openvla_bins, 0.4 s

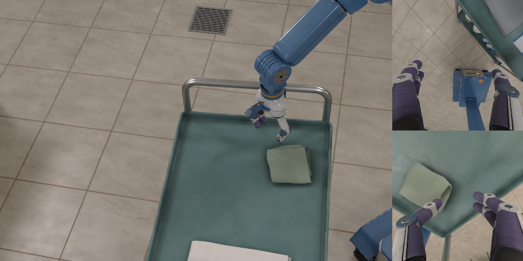R 202 -2 1776, 6 64 76, -63 -57 53, 59, tips 0 -39 146, 12 37 147, -12 37 147. L 452 434 1469, 8 64 77, -52 -63 57, 126, tips 0 75 145, 12 -74 147, -12 -74 147. Camera 2261, -7 -64 -77

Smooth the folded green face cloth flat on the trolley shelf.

135 129 129 125 90 84 119 128 128 128 128 128 128 128 128 128 128 128 128 128 128 128 255 128 128 128 128 128 128 128 128 128
